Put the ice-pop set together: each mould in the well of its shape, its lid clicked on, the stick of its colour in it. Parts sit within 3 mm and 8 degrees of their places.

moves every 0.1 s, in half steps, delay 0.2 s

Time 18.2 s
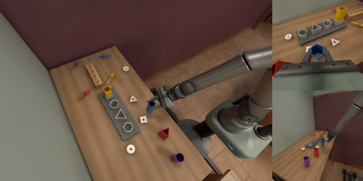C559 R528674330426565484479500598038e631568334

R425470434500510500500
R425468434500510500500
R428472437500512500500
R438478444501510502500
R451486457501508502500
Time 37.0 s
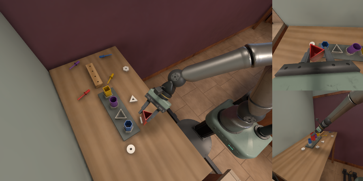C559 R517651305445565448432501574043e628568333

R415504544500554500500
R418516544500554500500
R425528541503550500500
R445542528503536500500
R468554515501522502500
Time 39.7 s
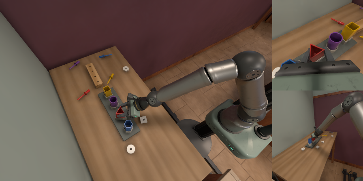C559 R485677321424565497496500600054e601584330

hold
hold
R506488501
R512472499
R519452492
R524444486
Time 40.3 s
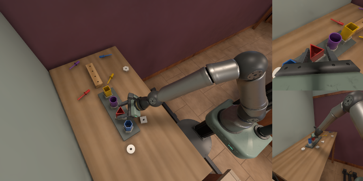C559 R485676322424565497496500600058e602583330

R524452479
R520468474500500500500
R517480466501500502500
R519486457500500503510
R525490442
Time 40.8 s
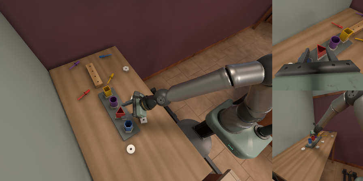C559 R492663316424565497496500600058e611575320

R530492431500500503500
R527494438
R521498455501500502500
R520504454e514498463
R520510448500500503500e511500466
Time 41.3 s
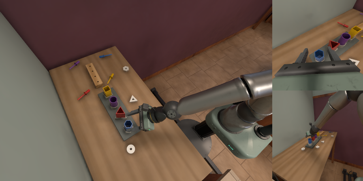C559 R498661301422563497496500600068e618572310

R526528436e501502476
R530546431500500503500e489508483
R526568439
R521580453501500502500
R516574465
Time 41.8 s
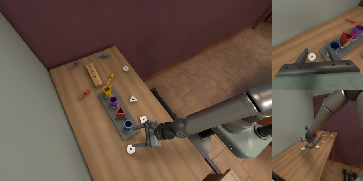C559 R506668284421561496496500600068e619572303

R512560473
R508542484498500501500
R504528489
R503512495
hold
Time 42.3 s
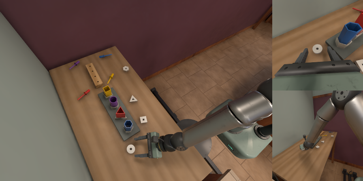C559 R509684276420560497496500600068e609579300

hold
hold
R490510500
R480520500
R474528500
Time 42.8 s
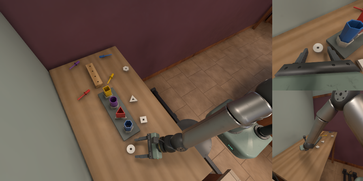C559 R509686276420560497496500600068e608580300

R472530499
R476526499
R483520498
R492508499
hold
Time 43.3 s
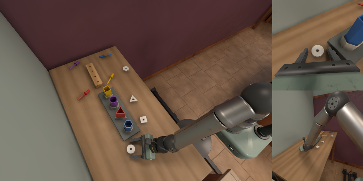C559 R503693275420560497496500600068e600586299

hold
R501500502500500500464
hold
R500500500
hold
hold
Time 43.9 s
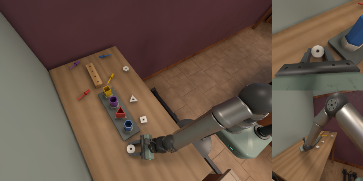C559 R502694276420560497496500600043e599587299

hold
R500484500
R500464500
R500436500
R500412500
R498398504e568458482
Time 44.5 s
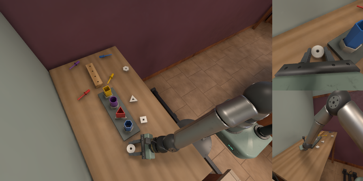C559 R502689276420560497496500600043e602585299

R494398512e568464477
R484412535
R474432561
R465462581
R461486592
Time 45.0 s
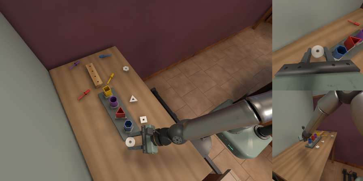C559 R500663281420560497496500600043e618575296

R457496600
R457500600
R458500599
R458498599
R460498598
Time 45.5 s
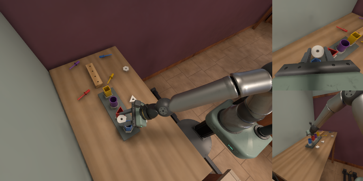C559 R488660308420561497496500600043e612575312

R460500595
R466504583
R474510567
R484512541
R491514517
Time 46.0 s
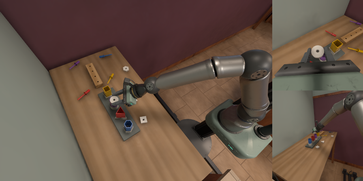C559 R477660333420561497496500600043e604581329

R497508505
R498502501
hold
hold
R502506499
R500512500
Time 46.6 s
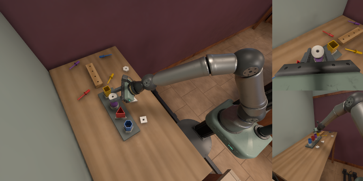C559 R475662337420560497496500600043e602584334

R500514500
R500514500
R500514500
R500516500
R500516500
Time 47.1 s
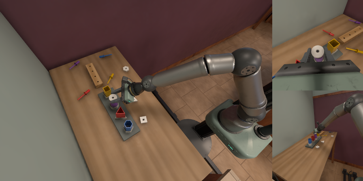C559 R476665337420560497496500600043e601585336

R500516500
R499518498
R500520500
R500526500500498497500
R500528500
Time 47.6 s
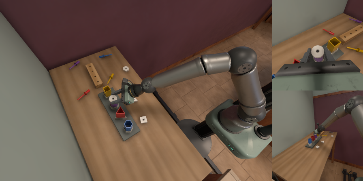C559 R475668337420560497496500600043e600587340

R500528500
hold
hold
R500516500
R500504500501500494515
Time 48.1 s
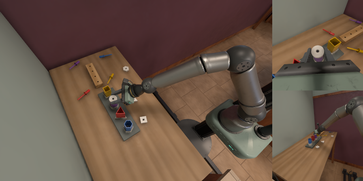C559 R475668337419559497496500600043e600587342

R500502500
hold
hold
hold
hold
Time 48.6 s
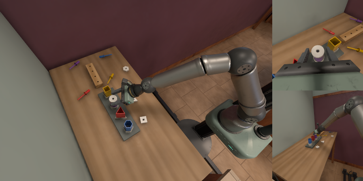C559 R476669337420561497496500600058e600587338

R507490499
R516480500
R529476505500498500500
R540484512500496500512
R551512523499496498500
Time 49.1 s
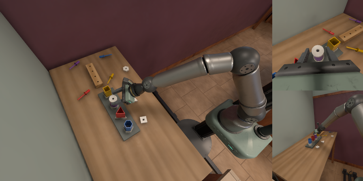C559 R477666337421561497496500600058e602585338

R561538529499492498500
R567550534500490500500
R570552537500490500500
R567552534499490498500
R564552533499490498500
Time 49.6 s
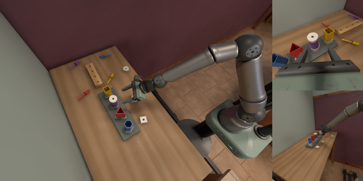C559 R490670342421561493491500600070e613585358

R558544528500490500500e540532567
R546536523500492500500e532526551
R531526514
R519516511499498498500
hold
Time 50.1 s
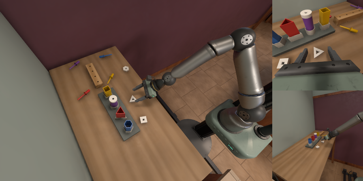C559 R509684352422561485481500598070e624594379

R501502502500498500500
hold
hold
R492510499
R483520498
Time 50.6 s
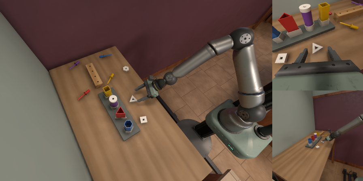C559 R511686353423562484480500598070e626595382

R476528496
R472530494
R475526494
R485520497
R492510499
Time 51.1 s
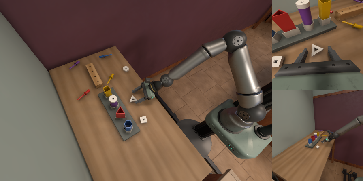C559 R506692352423562484480500598070e620600383

hold
hold
R501498502500500500464
hold
R500500500
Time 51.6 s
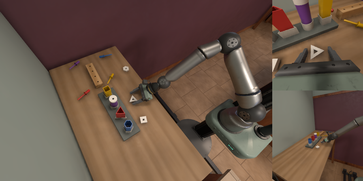C559 R504694352423562484480500598070e617603384

hold
hold
hold
R500486500
R499466498
R497438492500502500500
